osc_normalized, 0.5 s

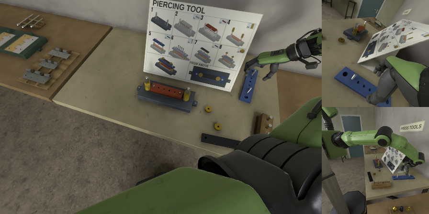R 391 -601 70, 0 0 -100, 75 66 0, 62, tips 15 8 124, 24 86 125, 6 85 125, -10 41 66. Base. Camera 113 -25 577, 48 -19 -86, -37 -93 0

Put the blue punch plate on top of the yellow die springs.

[0.003, 0.001, -0.297, 0.000, 0.000, 0.000, -0.31, 0.000, 0.000, 0.000, 0.000, 0.000, 0.000, 0.000, 0.000, 0.000, 0.000, 0.000, 0.000, 0.000, 0.000, 0.000]
